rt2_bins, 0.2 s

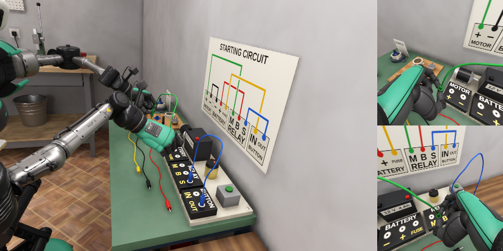R 616 -69 121, 34 47 -81, 81 -58 0, 1, tips 18 34 107, 20 55 108, 7 45 63, -10 43 56, -22 42 51. L 582 196 122, 46 -36 -81, -62 -79 0, 0, tips 17 -37 106, 19 -59 107, 7 -45 63, -10 -43 56, -22 -42 51. Base. Camera 507 -683 482, 23 88 -41, 97 -21 9

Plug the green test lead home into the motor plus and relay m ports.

0 144 130 117 141 118 111 255 128 131 127 128 126 126 128 128 128 128 128 128 128 128 128 146 126 118 118 116 147 255 128 125 126 128 130 126 128 128 128 128 128 128 128 128 128 128 128 128
